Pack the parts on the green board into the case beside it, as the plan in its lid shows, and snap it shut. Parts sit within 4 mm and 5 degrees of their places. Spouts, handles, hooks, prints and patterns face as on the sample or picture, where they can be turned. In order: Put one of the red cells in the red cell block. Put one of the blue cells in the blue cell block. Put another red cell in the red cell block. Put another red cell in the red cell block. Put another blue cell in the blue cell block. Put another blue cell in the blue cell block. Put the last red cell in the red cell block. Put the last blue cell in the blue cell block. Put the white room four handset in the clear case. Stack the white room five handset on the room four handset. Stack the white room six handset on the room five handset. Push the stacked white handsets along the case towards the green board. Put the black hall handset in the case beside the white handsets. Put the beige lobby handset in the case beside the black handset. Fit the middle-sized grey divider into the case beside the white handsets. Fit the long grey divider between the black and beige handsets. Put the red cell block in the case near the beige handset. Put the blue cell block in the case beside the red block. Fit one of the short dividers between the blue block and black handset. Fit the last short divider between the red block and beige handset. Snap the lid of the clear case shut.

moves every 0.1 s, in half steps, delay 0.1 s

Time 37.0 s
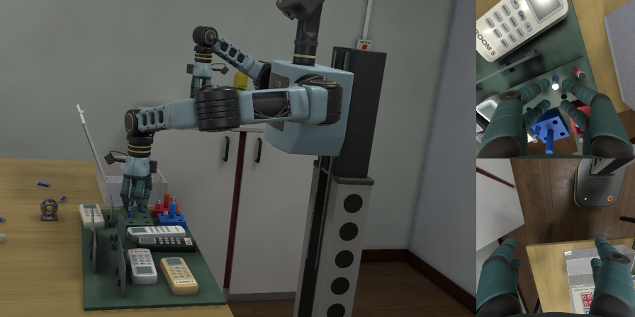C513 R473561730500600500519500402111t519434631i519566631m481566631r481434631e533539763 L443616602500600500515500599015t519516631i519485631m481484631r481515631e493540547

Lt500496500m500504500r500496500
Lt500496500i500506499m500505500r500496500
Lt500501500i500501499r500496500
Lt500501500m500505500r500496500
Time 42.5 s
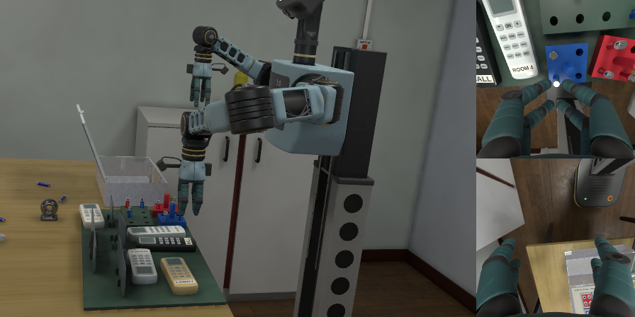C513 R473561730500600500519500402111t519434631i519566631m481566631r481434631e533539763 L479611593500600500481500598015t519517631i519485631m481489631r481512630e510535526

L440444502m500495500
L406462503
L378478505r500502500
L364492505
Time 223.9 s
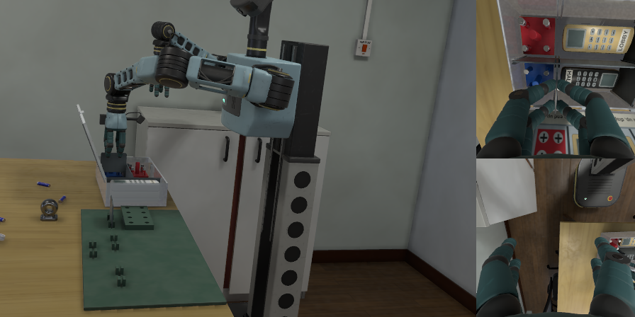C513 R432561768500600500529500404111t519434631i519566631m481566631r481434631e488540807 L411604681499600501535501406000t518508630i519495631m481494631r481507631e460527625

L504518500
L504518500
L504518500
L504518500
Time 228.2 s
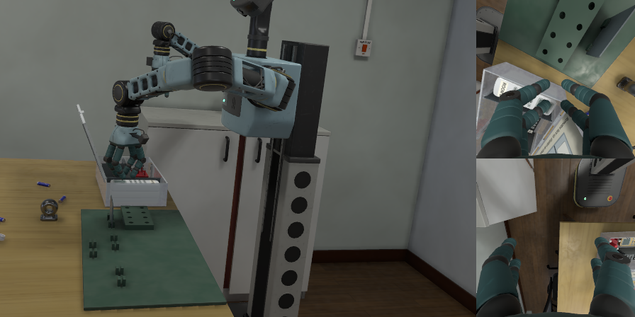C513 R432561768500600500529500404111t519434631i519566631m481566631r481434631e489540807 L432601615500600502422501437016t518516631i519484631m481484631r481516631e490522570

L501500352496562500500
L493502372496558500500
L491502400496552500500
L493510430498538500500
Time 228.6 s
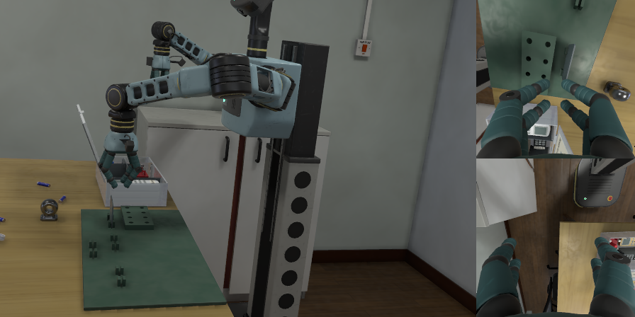C513 R432561768500600500529500404111t519434631i519566631m481566631r481434631e488540807 L432601595500600501407500464016t518516631i519484631m481484631r481516631e499524565

L492520452
L496520470
L498514482
hold
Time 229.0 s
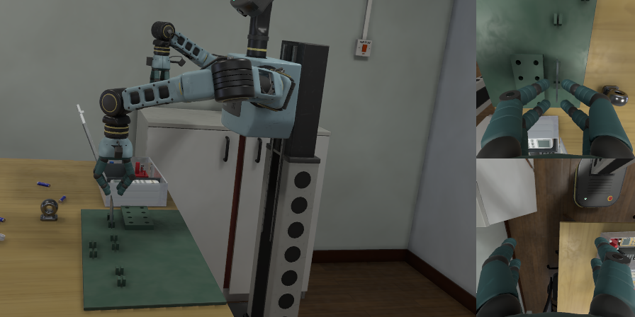C513 R432561768500600500529500404111t519434631i519566631m481566631r481434631e488540807 L431604589500600501404500473016t518516631i519484631m481484631r481516631e500526564

hold
hold
L502500500
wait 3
L502500502e494492504
Le494492504
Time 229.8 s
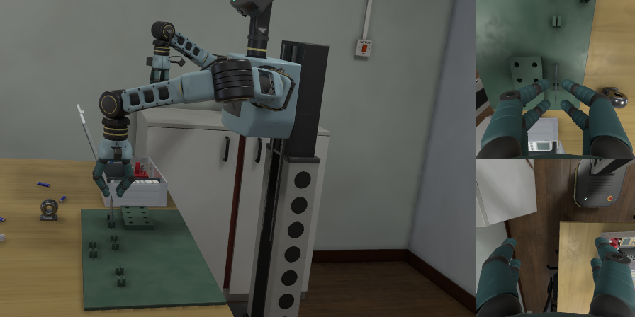C513 R432561768500600500529500404111t519434631i519566631m481566631r481434631e488540807 L431604588500600500404500473016t518516631i519484631m481484631r481516631e500526564

hold
hold
hold
L500514498500502500500
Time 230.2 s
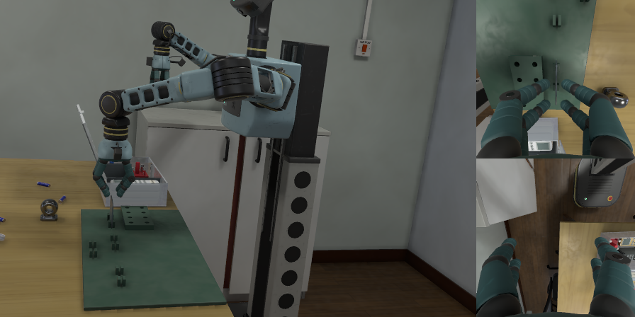C513 R432561768500600500529500404111t519434631i519566631m481566631r481434631e488540807 L431604589500600500404500473016t518516631i519484631m481484631r481516631e499525564

L500526498
L500538498
L500538498
hold
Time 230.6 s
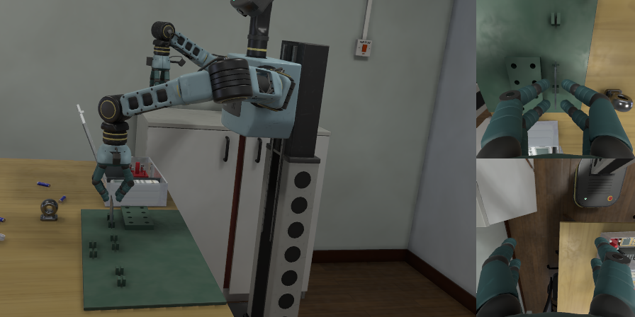C513 R432561768500600500529500404111t519434631i519566631m481566631r481434631e488540807 L430609588501600500404501474016t518516631i519484631m481484631r481516631e498527565

L502516500
L502506500498500502500
hold
hold
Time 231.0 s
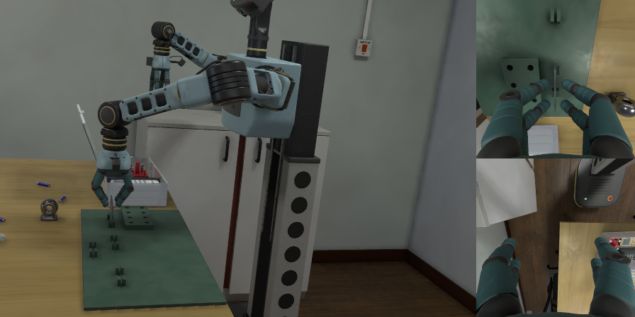C513 R432561768500600500529500404111t519434631i519566631m481566631r481434631e488540807 L430611588500600500404500474016t518516631i519484631m481484631r481516631e498527565

hold
Lt500495500i500505500m500505500r500495500
hold
Lt500495500m500505500
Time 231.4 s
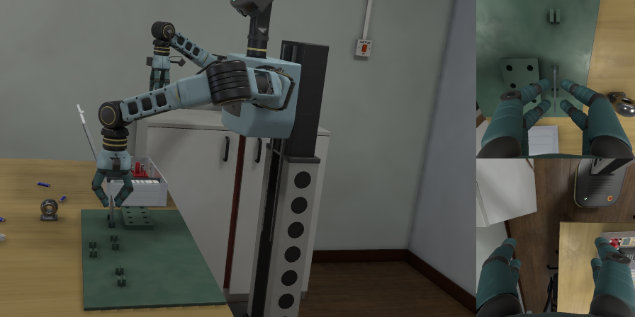C513 R432561768500600500529500404111t519434631i519566631m481566631r481434631e488540807 L430611588500600500404500474009t518513631i519487631m481487631r481513631e498527565

Lt500495500i500505500m500505500r500495500
Lt500495500i500505500m500505500r500495500
Lt500495500m500505500r500495500
L502494500t500499500i500501500m500505500r500495500
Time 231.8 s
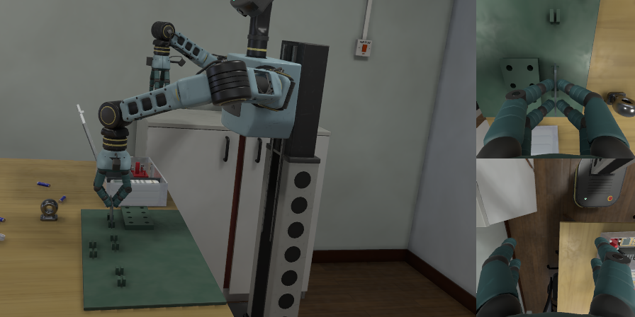C513 R432561768500600500529500404111t519434631i519566631m481566631r481434631e488540807 L430611588500600500404500474000t518508632i519491631m481491631r481508631e498527565

L502474500t500494497i500509496m500509496r500492496
L502450502t500488493i500519490m500518490r500483490
L502418518t500484491i500525485m500525484r500476485
L502398536
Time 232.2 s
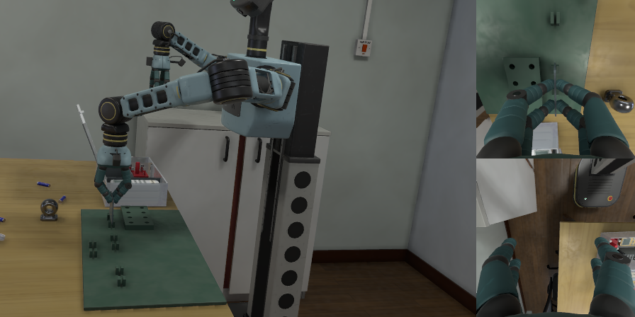C513 R432561768500600500529500404111t519434631i519566631m481566631r481434631e488540807 L430605589500600500404499474000t518506630i519492631m481493631r481507631e499526564

L504402560500508500500m500523486
L503422576500518500500
L503446592500540498500
L503466604500560498500e460476528
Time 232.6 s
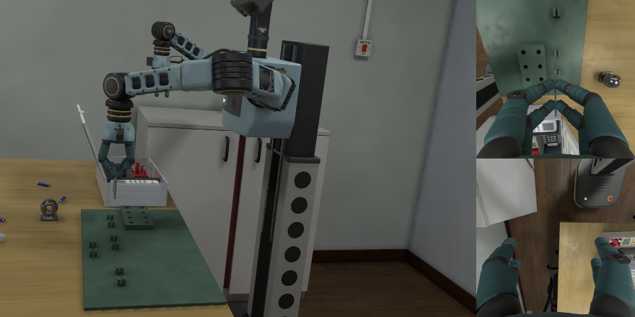C513 R432561768500600500529500404111t519434631i519566631m481566631r481434631e488540807 L430592599499600499402499481000t518506630i519493630m481494631r481507631e498521566

L503480628502574498500e446478538
L505488648502580500500
L507494666502580500500
L507498674502580500500
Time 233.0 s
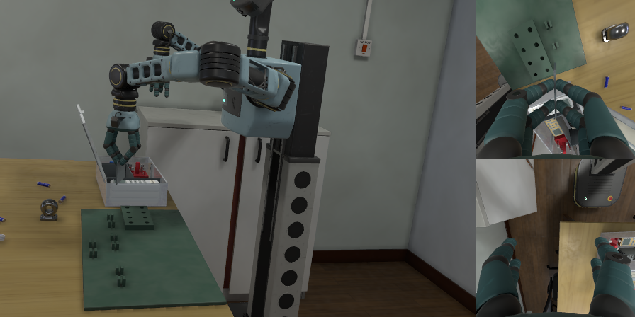C513 R432561768500600500529500404111t519434631i519566631m481566631r481434631e488540807 L430589619500600500402500520000t518506630i519493630m481494631r481507631e488518572

L507500678502580500500
L505500680502580500500
L505500680502580500500e415496611
L507500680502578500500e421502619
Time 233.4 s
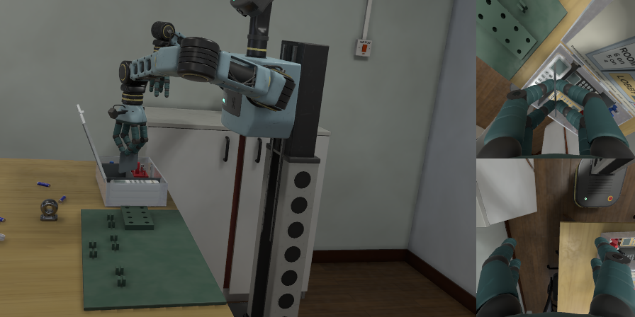C513 R432561768500600500529500404111t519434631i519566631m481566631r481434631e488540807 L431589646500600499419501558000t518506630i519493630m481494631r481507631e475517586

L507500680502578502500e429506629
L507500676502576502500
L507500658502570502500
L505500634502560500500
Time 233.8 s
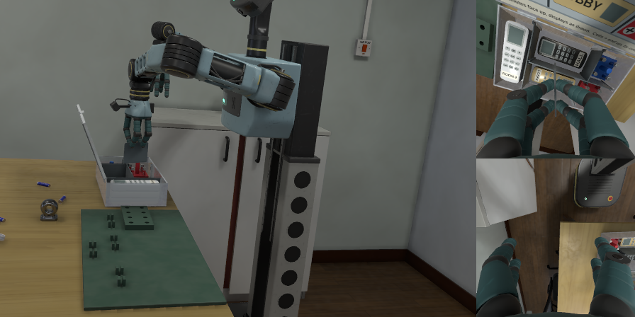C513 R432561768500600500529500404111t519434631i519566631m481566631r481434631e488540807 L431589673500600499448501585000t518506630i519493630m481494631r481507631e465518606

L505500598502546500500
L503504568502534502500
L502516542502520502500
L502526528
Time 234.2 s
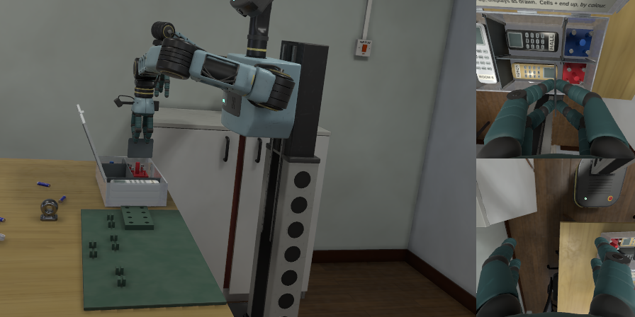C513 R432561768500600500529500404111t519434631i519566631m481566631r481434631e488540807 L431590686500600499467501594000t518506630i519493630m481494631r481507631e462521617

L502524516
L502516508
hold
hold
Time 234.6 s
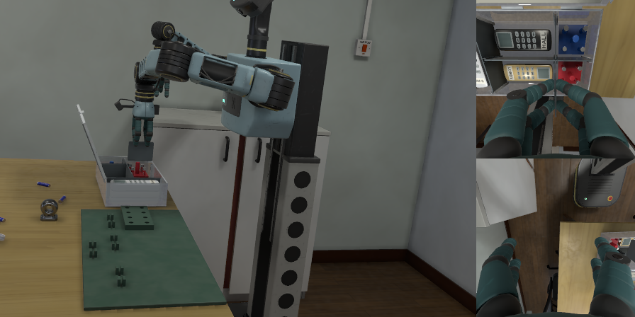C513 R432561768500600500529500404111t519434631i519566631m481566631r481434631e488540807 L431593688500600499469500595000t518506630i519493630m481494631r481507631e461522619

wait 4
L502498498
hold
Lt500486493m500523485
hold
hold
L502500498500502500500
L502504498500504500500
L502508498
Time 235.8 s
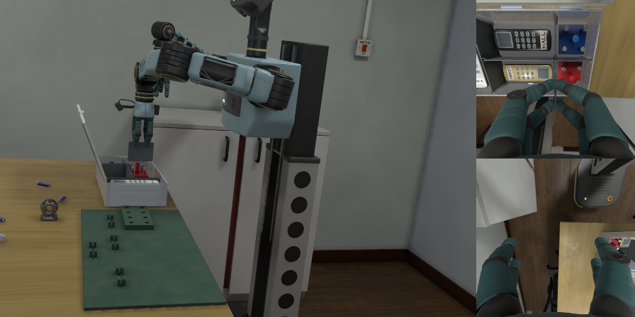C513 R432561768500600500529500404111t519434631i519566631m481566631r481434631e488540807 L431593688500600500469500595000t518506630i519493630m481494630r481507630e461522619

L502510498
L502512498502502500500
L502514498
L504516498
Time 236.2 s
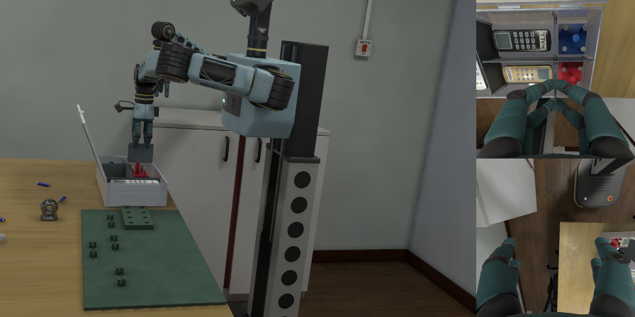C513 R432561768500600500529500404111t519434631i519566631m481566631r481434631e488540807 L431595688500600500471500596000t518506630i519493630m481493630r481507630e461523619

L504516498
L504516498
L502514498
L502516498
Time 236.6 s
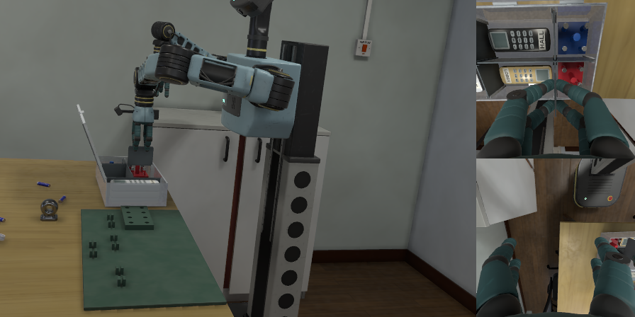C513 R432561768500600500529500404111t519434631i519566631m481566631r481434631e488540807 L431597688500600500471500596000t518506630i519493630m481493630r481507630e461525619

L502518500
L502518500
L502518500
L502518498
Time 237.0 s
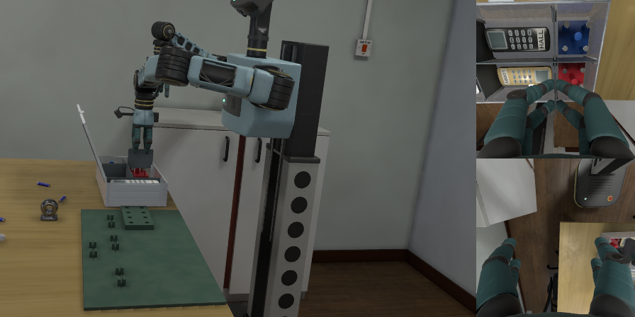C513 R432561768500600500529500404111t519434631i519566631m481566631r481434631e488540807 L431600688500600500471500596000t518506630i519493630m481493630r481506630e460526619

L502518498
L502518498
L502518498
L502518498
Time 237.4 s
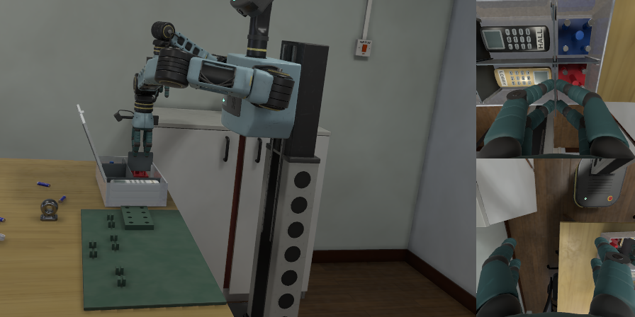C513 R432561768500600500529500404111t519434631i519566631m481566631r481434631e488540807 L431602688500600500471500596000t518506630i519493630m481493630r481506630e460527620

L502518498
L502518498
L502518498
L502518498
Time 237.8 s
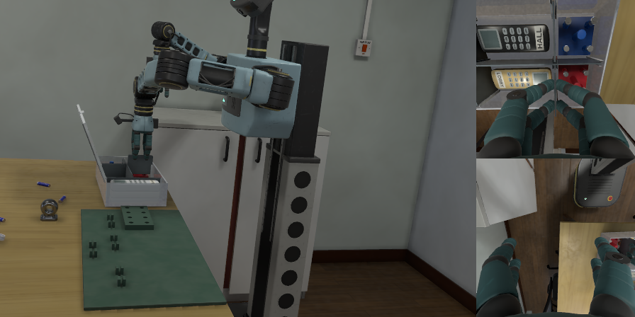C513 R432561768500600500529500404111t519434631i519566631m481566631r481434631e488540807 L431605688500600500471500596000t518506630i519493630m481493630r481506630e460528620

L502518498
L502518498
L502518498
L502518498
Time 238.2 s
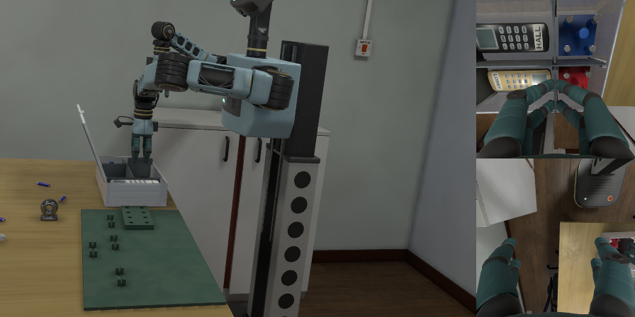C513 R432561768500600500529500404111t519434631i519566631m481566631r481434631e488540807 L431607688500600500471500596000t518506630i519493630m481493630r481506630e460530620

L502518498
L502518498
L502518498
L502518498
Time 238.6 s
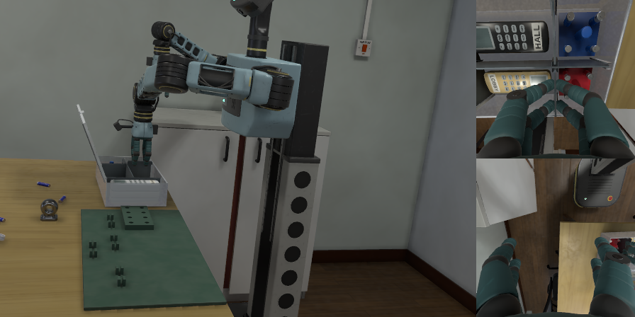C513 R432561768500600500529500404111t519434631i519566631m481566631r481434631e488540807 L431610688500600500471500596000t518506630i519493630m481493630r481506630e460531621

L502518498
L502512498
L502504498
Lt500487493m500523486r500476485
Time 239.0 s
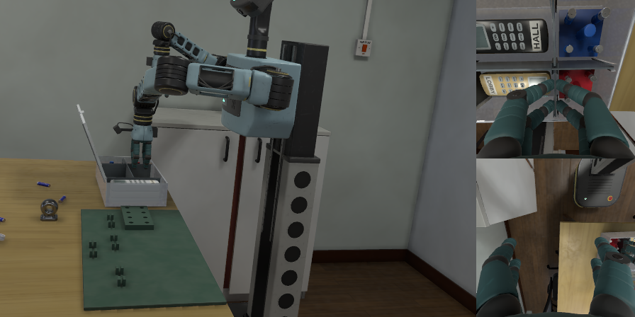C513 R432561768500600500529500404111t519434631i519566631m481566631r481434631e488540807 L431612688500600500471500596000t518506630i519493630m481493630r481506630e460532621

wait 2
Lt500491496i500516492m500516492r500484491
Lt500498499i500504498m500504498r500496498
Lt500501500i500498500m500498500r500502500
Lt500503500i500496500m500496500r500503500
Lt500504500i500496500m500496500r500504500
hold
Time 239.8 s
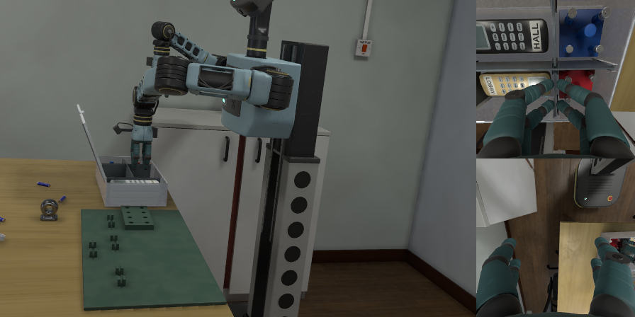C513 R432561768500600500529500404111t519434631i519566631m481566631r481434631e488540807 L431612688500600500471500596004t518509630i519489631m481490631r481510631e460532621

L502498500t500503500i500499500
Li500499500m500498500r500502500
L502490500t500502500
L502470498
L502444494i500499500
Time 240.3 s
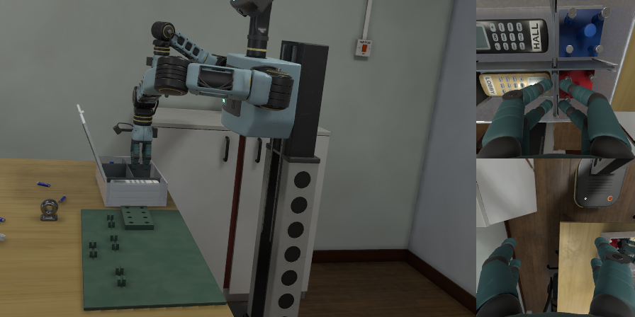C513 R432561768500600500529500404111t519434631i519566631m481566631r481434631e488540807 L431612688500600500471500596009t518513631i519487631m481487631r481513631e460531621

L498422486
L494414476500506500500
L490426468498522500500
L488438458500542500500
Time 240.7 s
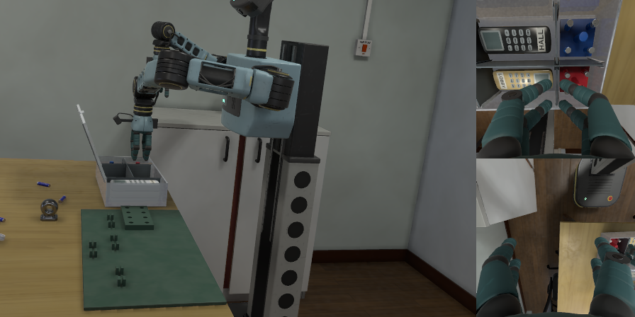C513 R432561768500600500529500404111t519434631i519566631m481566631r481434631e488540807 L431601686500600500472499596010t518513631i519487631m481487631r481513631e461525617

L482440440500562500500
L475434418500578500500
L469426402500588500500
L467422390500594500500
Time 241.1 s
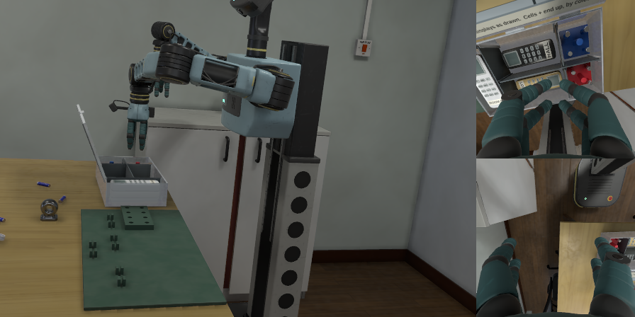C513 R432561768500600500529500404111t519434631i519566631m481566631r481434631e488540807 L427591677499600500503500600010t518513631i519487631m481487631r481513631e463522608

L465418388500596500500
L465416386498598500500e533474434
L463416386498598500500e532476442
L463416386498598500500e532478448
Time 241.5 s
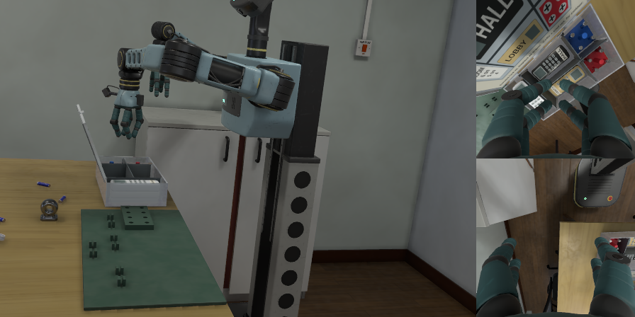C513 R432561768500600500529500404111t519434631i519566631m481566631r481434631e488540807 L422579660500600501551499586010t518513631i519487631m481487631r481513631e468519597

L465418386500598500500e530480454
L467422392500592500500e526486462
L473434408498580500500
L479448430498562498500
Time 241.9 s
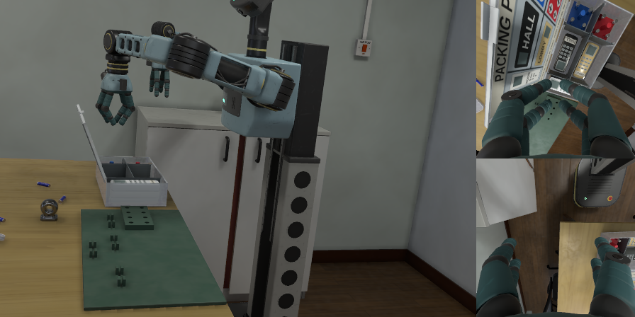C513 R432561768500600500529500404111t519434631i519566631m481566631r481434631e488540807 L416567643500600501586500552010t518513631i519487631m481487631r481513631e473516590

L488468456498540498500
hold
hold
hold
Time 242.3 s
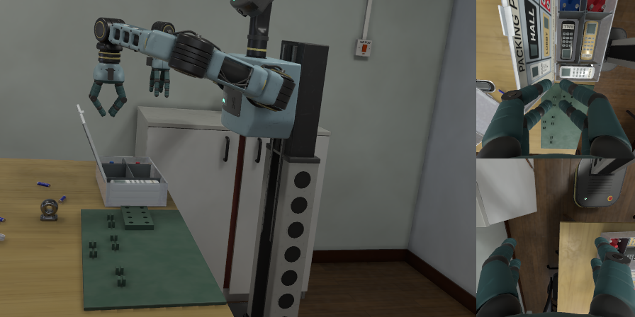C513 R432561768500600500529500404111t519434631i519566631m481566631r481434631e488540807 L414562636501600500595499532010t518513631i519487631m481487631r481513631e473516589

hold
hold
L478498492t500509500i500491500m500490500r500510500
L454500484t500521500i500479500m500479500r500521500
L430504475t500523500i500477500m500477500r500523500
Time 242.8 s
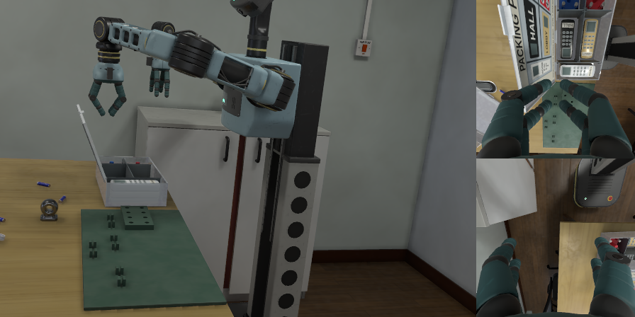C513 R432561768500600500529500404111t519434631i519566631m481566631r481434631e488540807 L412562636501600500595499531019t518518631i519483631m481482631r481518631e472516591

L422514471t500516500i500483500
L440536478r500509500
L466556486
L498562496
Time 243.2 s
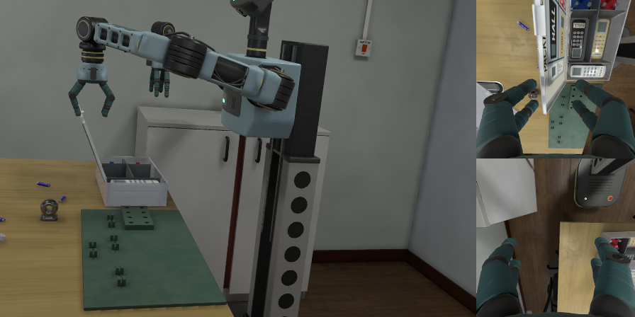C513 R432561768500600500529500404111t519434631i519566631m481566631r481434631e488540807 L402564632502600500595498531058t518538631i519463631m481463631r481537631e468519597

L520554504
L540532510
L552512514
L560498516
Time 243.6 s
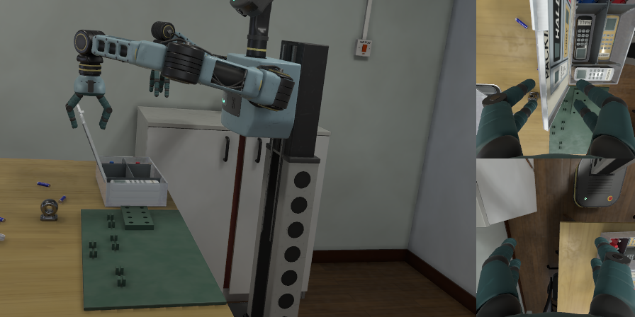C513 R432561768500600500529500404111t519434631i519566631m481566631r481434631e488540807 L404572633501600500595499531059t518538631i519462631m481463631r481538631e470521593

L564492519
L570494521
L576500525e524490468
L586510527
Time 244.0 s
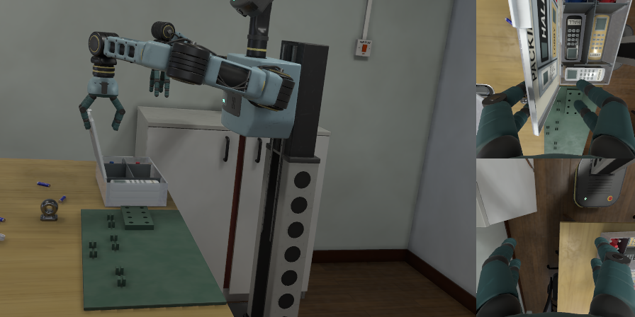C513 R432561768500600500529500404111t519434631i519566631m481566631r481434631e488540807 L413572636500600500595500531060t518538631i519462631m481462631r481538631e473520587

L592520529
L594532529500500502500
L592542529500500504500
L590552527498500510500
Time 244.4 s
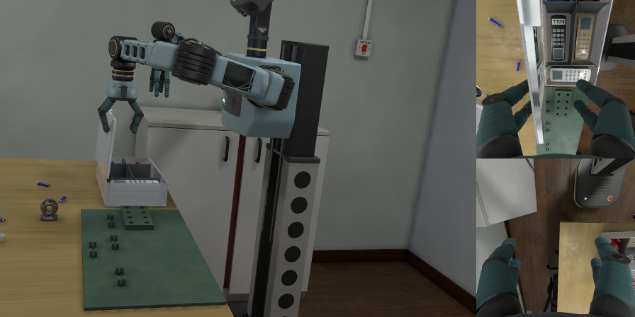C513 R432561768500600500529500404111t519434631i519566631m481566631r481434631e489540807 L426575641500600500595501531060t518538631i519462631m481462631r481538631e477520582

L586558527496500514500
L580566525494500518500
L572570523494500520500
L560574518494500520500e500512496
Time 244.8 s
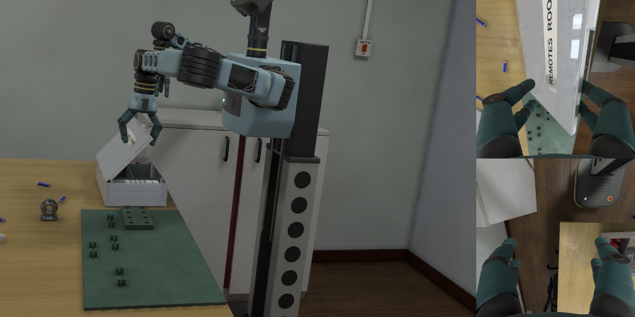C513 R432561768500600500529500404111t519434631i519566631m481566631r481434631e488540807 L438584645492600497595509531060t518538631i519462631m481462631r481538631e479522579

L550574514494500518500
L538568510496500516500
L532562508496500514500
L528556508498500512500
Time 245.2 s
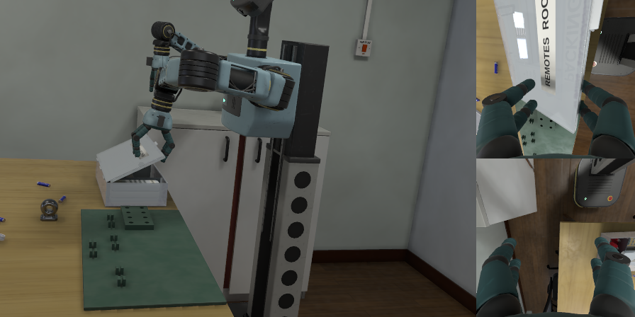C513 R432561768500600500529500404111t519434631i519566631m481566631r481434631e488540807 L445595647482598493593519531060t518538631i519462631m481462631r481538631e478525580

L526550512
L530538518500500500500
L532526526502500492500
L530512536504500486500
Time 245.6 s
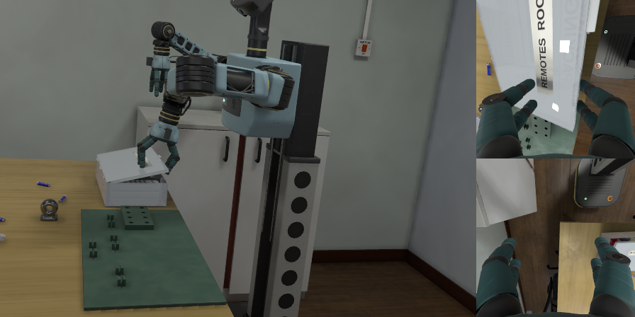C513 R432561768500600500529500404111t519434631i519566631m481566631r481434631e488540807 L449602649479597493592522531060t518538631i519462631m481462631r481538631e476528582

L524504546506500484500
L518498558506500484500
L511496568506500484500
L505494574506500484500
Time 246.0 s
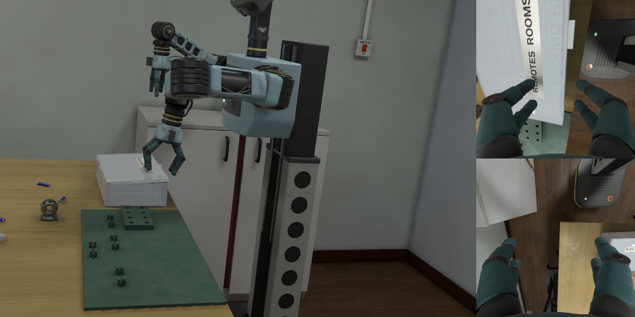C513 R432561768500600500529500404111t519434631i519566631m481566631r481434631e488540807 L453603656487599495594514531060t518538631i519462631m481462631r481538631e472530587

L503494576506500484500
L503494576506500484500
L503496574506500486500
L503500564506500488500
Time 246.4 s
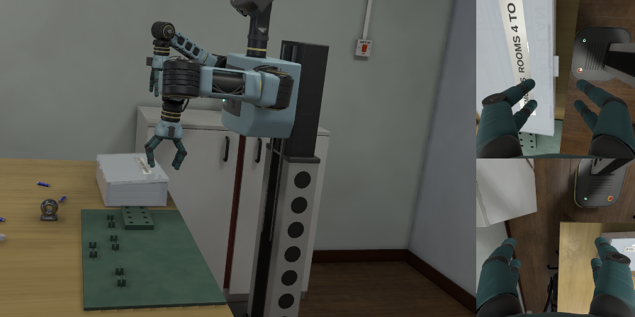C513 R432561768500600500529500404111t519434631i519566631m481566631r481434631e488540807 L453603668495600497595505532060t518538631i519462631m481462631r481538631e466532597

L504504550506500490500
L504504532
hold
hold
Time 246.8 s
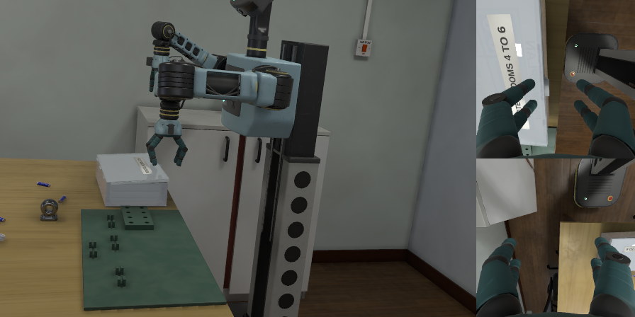C513 R432561768500600500529500404111t519434631i519566631m481566631r481434631e488540807 L453603676501600500595500532060t518538631i519462631m481462631r481538631e464534602

hold
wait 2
L502504498
L502508498
L502512498
